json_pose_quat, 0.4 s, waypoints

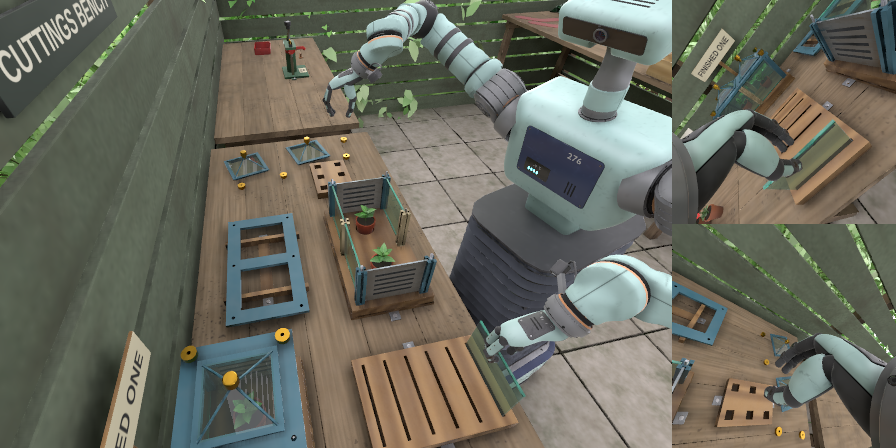R 476 -381 292, 0 0 -100, 71 -70 0, 29, tips 13 19 104, 20 60 105, 6 60 105. L 488 246 128, 0 0 -100, -97 26 0, 20, tips 13 -23 105, 20 -56 105, 5 -56 105. Base. Camera 860 359 690, -32 -65 -69, -89 45 -1
{"right": {"position": [0.476, -0.381, 0.292], "rotation": [0.001, 0.922, 0.386, 0.002], "gripper": 0.029, "thumb": [0.013, 0.019, 0.104], "index": [0.020, 0.060, 0.105], "middle": [0.006, 0.060, 0.105]}, "left": {"position": [0.488, 0.246, 0.128], "rotation": [0.000, -0.608, 0.794, -0.001], "gripper": 0.020, "thumb": [0.013, -0.023, 0.105], "index": [0.020, -0.056, 0.105], "middle": [0.005, -0.056, 0.105]}, "base": [0.000, 0.000, 0.000]}

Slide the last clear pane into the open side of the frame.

{"left": {"position": [0.490, 0.245, 0.091], "gripper": 0.014, "thumb": [0.013, -0.027, 0.104], "index": [0.020, -0.053, 0.105], "middle": [0.005, -0.053, 0.105]}}
